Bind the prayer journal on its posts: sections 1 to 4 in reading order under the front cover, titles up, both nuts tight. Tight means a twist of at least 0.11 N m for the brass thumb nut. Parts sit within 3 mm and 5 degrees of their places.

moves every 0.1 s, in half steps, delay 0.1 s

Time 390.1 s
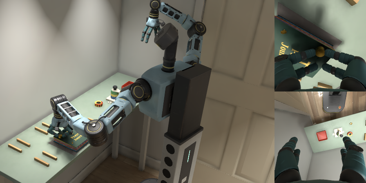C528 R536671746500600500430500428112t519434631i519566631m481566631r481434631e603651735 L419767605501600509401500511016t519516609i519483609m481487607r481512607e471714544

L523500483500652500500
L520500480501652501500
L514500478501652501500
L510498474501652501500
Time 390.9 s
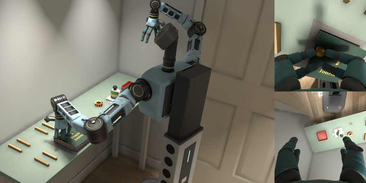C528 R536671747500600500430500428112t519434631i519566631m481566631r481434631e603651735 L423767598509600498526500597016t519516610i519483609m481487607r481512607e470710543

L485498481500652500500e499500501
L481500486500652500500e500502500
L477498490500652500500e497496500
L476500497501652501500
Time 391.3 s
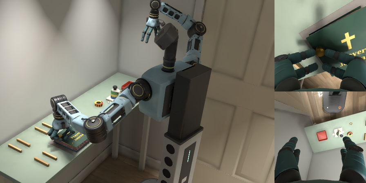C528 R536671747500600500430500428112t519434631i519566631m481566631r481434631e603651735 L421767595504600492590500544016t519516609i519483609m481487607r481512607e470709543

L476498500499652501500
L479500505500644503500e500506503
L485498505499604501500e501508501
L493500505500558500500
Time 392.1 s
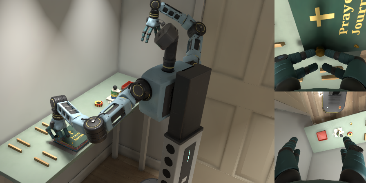C528 R536671746500600500430500428112t519434631i519566631m481566631r481434631e603651735 L415767595495600493579500439016t519516609i519483609m481487607r481512607e470709543

L501498499500498500500t500499499i500502499
L503498497500490500500t500501500i500501500
L507498495500464500500t500502500i500498500m500498500r500502500
L511498494500434500500t500504500i500496500m500495500r500505500
L518498495500400500500t500504500i500495500
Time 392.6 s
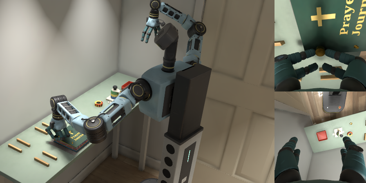C528 R536672747500600500430500428112t519434631i519566631m481566631r481434631e603651735 L416767595495600493583500444019t519517610i519482610m481487607r481513607e470709543

L522498496500374500500i500497500m500496501r500505501
L525498499500358500500i500500499m500497501r500504501
L527500503500352500500m500497501r500503501
L526498507500350500500t500499499r500502501
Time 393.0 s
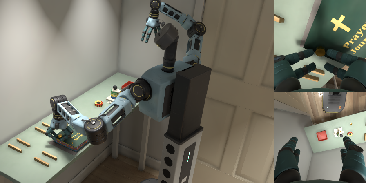C528 R536671746500600500430500428112t519434631i519566631m481566631r481434631e603651735 L419767595500600491600500504026t519521610i519479610m481482608r481518608e470711543

L523500513500352500500m500498501
L519498517500350500500r500501501e502514504
L515498522500350500500
L511498523500350500500
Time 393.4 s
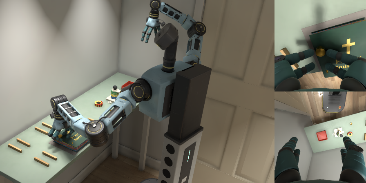C528 R536671746500600500430500428112t519434631i519566631m481566631r481434631e603651735 L422767596507600495564500577025t519520609i519479609m481480609r481520608e471715544

L506498524500350500500
L501500523501350499500
L496500523501350499500
L490498520500350500500
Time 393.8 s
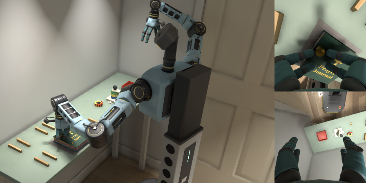C528 R536671746500600500430500428112t519434631i519566631m481566631r481434631e603651735 L423767600509600501484500599025t519520609i519479609m481480609r481520609e472718545

L486498519500350500500
L482498514500350500500
L481498510500350500500
L479498505500352500500
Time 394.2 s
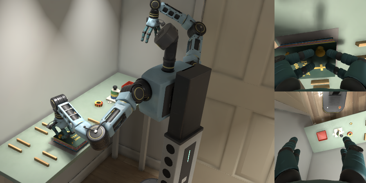C528 R536671746500600500430500428112t519434631i519566631m481566631r481434631e603651735 L421767604505600507415500553025t519520609i519479609m481480609r481520609e473723547

L477500501500352500500
L477500496500350500500e502516510
L480500490500350500500e503514508
L481498486500350500500e503514508
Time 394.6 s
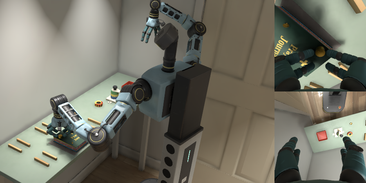C528 R536671746500600500430500428112t519434631i519566631m481566631r481434631e603651735 L417767604498600508404500472025t519520609i519479609m481480609r481520609e474727549

L486498482500350500500e500506503
L489498479500350500500e499496499
L494498476500350500500e498492496
L499498475500350500500e501504501
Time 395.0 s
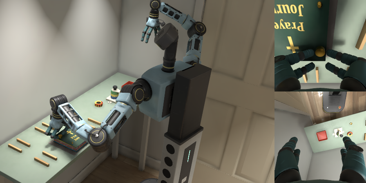C528 R536672747500600500430500428112t519434631i519566631m481566631r481434631e603651735 L414767602492600504458500409025t519520609i519479609m481480609r481520609e474728550

L504500474500358500500
L505498483500398500500
L504498490499444501500
L503498497
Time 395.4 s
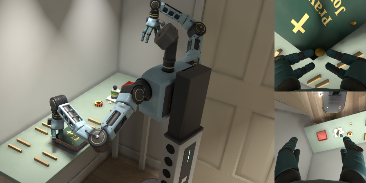C528 R536671746500600500430500428112t519434631i519566631m481566631r481434631e603651735 L414767598492600497534500406025t519520609i519479609m481480609r481520609e474730551

L503500500500494500500
hold
hold
hold
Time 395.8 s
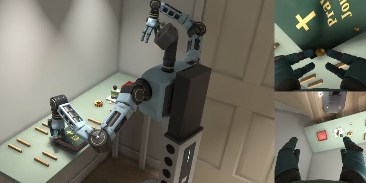C528 R536671746500600500430500428112t519434631i519566631m481566631r481434631e603651735 L414767597492600496543500410025t519520609i519479609m481480609r481520609e474731551

L503498500500502500500t500495500i500505500m500505500r500495500
L504500501499508501500
L504500504499520501500t500495500i500505500m500505500r500495500
L502500507500536500500t500500499i500501499m500501499r500499499
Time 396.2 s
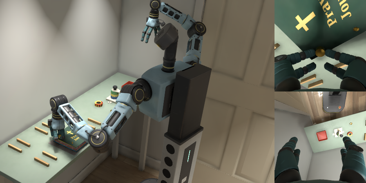C528 R536671746500600500430500428112t519434631i519566631m481566631r481434631e603651735 L414767598492600496541500409018t519517609i519483609m481483609r481516609e474730551

L499500513500574500500t500499498i500503497m500502498r500498498
L500500518500610500500t500497497i500506496m500504497r500496497
L503498524501636501500r500496497
L507498525501646501500t500496498m500504498r500496498
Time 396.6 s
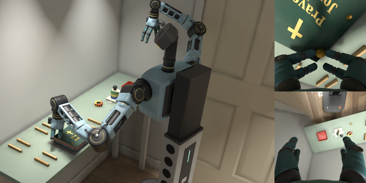C528 R536671746500600500430500428112t519434631i519566631m481566631r481434631e603651735 L414767600491600500499499400016t519517608i519484608m481487607r481513607e474728549

L511498523501650501500
L517498520500652500500i500505498
L521498516500652500500t500495498
L525498511500652500500
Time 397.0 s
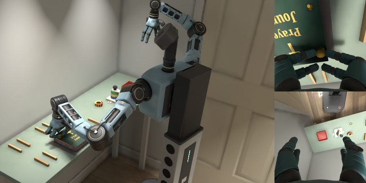C528 R536671746500600500430500428112t519434631i519566631m481566631r481434631e603651735 L415767604494600507424500435016t519516608i519484608m481489605r481510605e473723547

L527498508500650500500
L530498503500650500500
L530498497500652500500
L526498491501652501500
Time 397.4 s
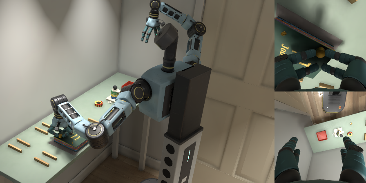C528 R535671746500600500430500428112t519434631i519566631m481566631r481434631e603651735 L419767605501600508401500514016t519516608i519484609m481489605r481510605e472719545

L525498487501652501500
L522498482500652500500
L517498478500652500500
L513498477500652500500
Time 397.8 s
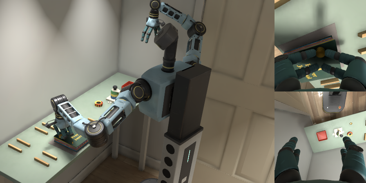C528 R536671746500600500430500428112t519434631i519566631m481566631r481434631e603651735 L423767603508600505446500584016t519516608i519484609m481490605r481510605e471716544

L507498474500650500500t500496499m500499501r500501501
L503500473499650501500
L497500473500652503500e497478495
L492500476501652501500i500505497
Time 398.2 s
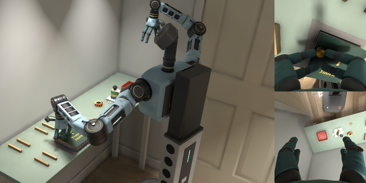C528 R536672747500600500430500428112t519434631i519566631m481566631r481434631e603651735 L424767599509600497528500596016t519516609i519484609m481489606r481511606e471713543

L486498480500652500500t500497498i500504497
L481498483500652500500
L479498487499652501500i500504498m500499501r500501501
L477498493499652501500
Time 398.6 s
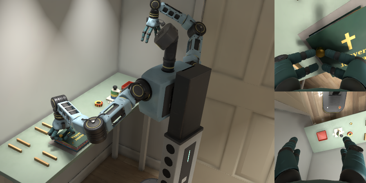C528 R536672747500600500430500428112t519434631i519566631m481566631r481434631e603651735 L421767595504600492591500541016t519516609i519484609m481489606r481511606e470710543

L477500498500650500500m500499500r500501500
L477500501500644500500i500505497e499500501
L483500504500604500500e501506501
L490498502501558501500m500501500r500499500e501506501
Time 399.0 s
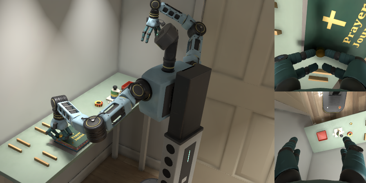C528 R536671747500600500430500428112t519434631i519566631m481566631r481434631e603651735 L417767595497600492592499460016t519516609i519484609m481488607r481512606e470708543

Lt500496498
Lm500502499r500499499
Lm500501499
hold
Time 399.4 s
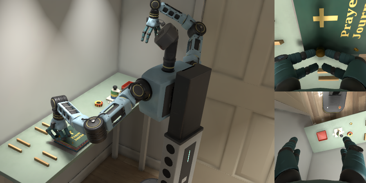C528 R536672747500600500430500428112t519434631i519566631m481566631r481434631e603651735 L416767596495600493584500445016t519516609i519484609m481489606r481511606e470709543

L501498499500498500500t500498499i500503499
L501498499500494500500t500501500i500500499m500500501r500500501
L505496497500476500500t500502500i500498500m500497501r500503501
L510496495500450500500t500504500i500496500m500495501r500505501
L515496495500416500500i500496500
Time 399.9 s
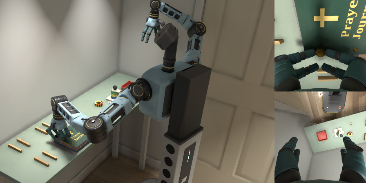C528 R536672747500600500430500428112t519434631i519566631m481566631r481434631e603651735 L416767595495600492586500448019t519518609i519483609m481489606r481511606e470709543

L521498495500386500500i500498500m500495501r500505501
L524498500500366500500m500495501r500505501
L527498503500358500500m500496502r500504502
L525498508500354500500
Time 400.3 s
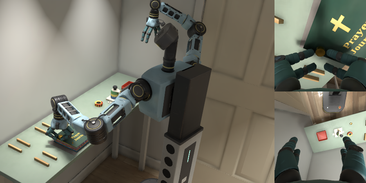C528 R536671746500600500430500428112t519434631i519566631m481566631r481434631e603651735 L419767595500600491600500502025t519521609i519480609m481483607r481517607e470711543

L522500511500354500500m500498501r500502501
L519500514500352500500
L515500519500352500500
L513498522501352499500e503516505
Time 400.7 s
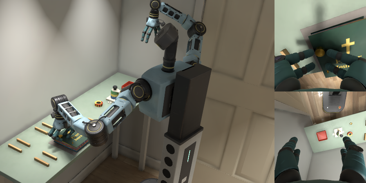C528 R536671746500600500430500428112t519434631i519566631m481566631r481434631e603651735 L422767597506600494567500575025t519521609i519480609m481480609r481520609e471714544

L507498525500352500500
L503498524500352500500
L498500523500354500500
L491498522500354500500
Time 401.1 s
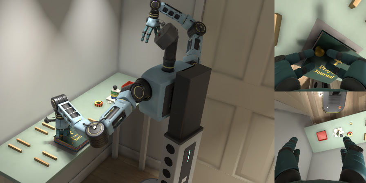C528 R536671746500600500430500428112t519434631i519566631m481566631r481434631e603651735 L424767600509600501489500599025t519521609i519480609m481480609r481520609e472717545

L487500518500352500500
L484498515500352500500
L481498512500352500500
L478498507500352500500
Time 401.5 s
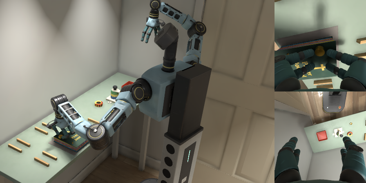C528 R536671746500600500430500428112t519434631i519566631m481566631r481434631e603651736 L422767604505600507419500559025t519521609i519480609m481480609r481520609e473722546

L477498501500352500500
L477498496501352501500
L480498493501354501500e505516507
L481500488500354500500e502514507
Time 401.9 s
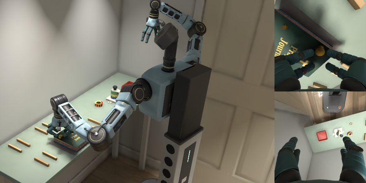C528 R536671747500600500430500428112t519434631i519566631m481566631r481434631e603651736 L418767605499600508402500479025t519521609i519480609m481480609r481520609e473727549

L485498484500354500500e500506503
L489498479500352500500e500504503
L493498478500352500500e498492496
L497500476500352500500e498494496
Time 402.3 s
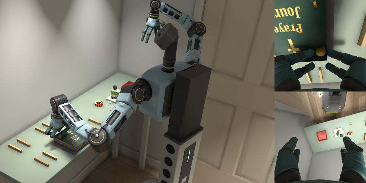C528 R536671747500600500430500428112t519434631i519566631m481566631r481434631e603651735 L414767602493600504449500414025t519521609i519480609m481480609r481520609e474728550

L501500474500352500500e502506504
L504498480500378500500
L505498488500422500500
hold
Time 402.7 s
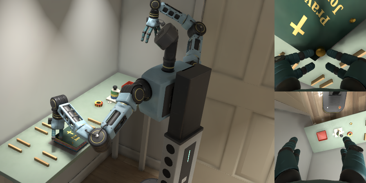C528 R536671746500600500430500428112t519434631i519566631m481566631r481434631e603651735 L414767598492600498528500404025t519521609i519480609m481480609r481520609e474729550

hold
hold
hold
L503500497500502500500t500495500i500505500m500505500r500495500
L503502497500506500500
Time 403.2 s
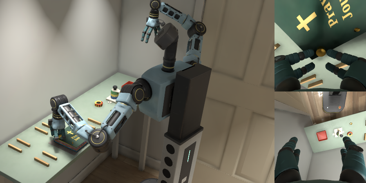C528 R536671746500600500430500428112t519434631i519566631m481566631r481434631e603651736 L414767598492600496543500410025t519521609i519480609m481480609r481520609e474730551

L503502500500518500500t500495500i500505500
L502500504500536500500t500500499i500501499m500500499r500500499
L501500511500574500500t500499498i500503497m500502498r500498498
L500500518501610501500t500497497i500506495m500504497r500496497
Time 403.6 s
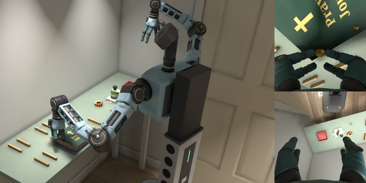C528 R536671747500600500430500428112t519434631i519566631m481566631r481434631e603651736 L414767598492600497535500406018t519517609i519483609m481484609r481516608e475729550

L503500521501636501500t500497498i500506496
L507498522501648501500t500496498i500506497m500504498r500496498
L513498522501652501500
L517498520500652500500t500496499r500498500
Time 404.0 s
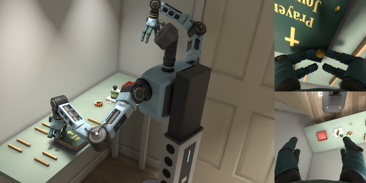C528 R536671746500600500430500428112t519434631i519566631m481566631r481434631e603651735 L414768601492600503469500405016t519516608i519484608m481488606r481512606e474725548

L522498517500652500500i500506497m500501500
L523498513500652500500
L527498508501652501500
L527498503501652501500
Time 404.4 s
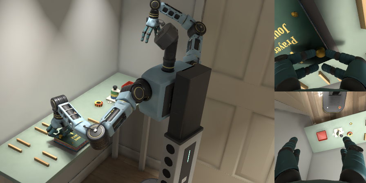C528 R535671746500600500430500428112t519434631i519566631m481566631r481434631e603651735 L417768604497600508407500462016t519516609i519484608m481489605r481511606e472720546

L528498498501652501500
L526498491500652500500
L525498487500652500500
L522500482500652500500
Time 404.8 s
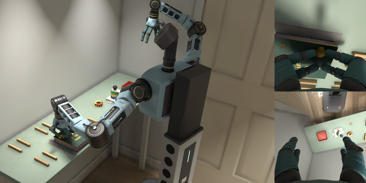C528 R535671746500600500430500428112t519434631i519566631m481566631r481434631e603651735 L421767604504600508411500545016t519516609i519484608m481489605r481510606e472717544

L519500479500652500500
L513498477500652500500i500505497r500501500
L507498474500652500500i500505498
L501498474499652501500m500499501
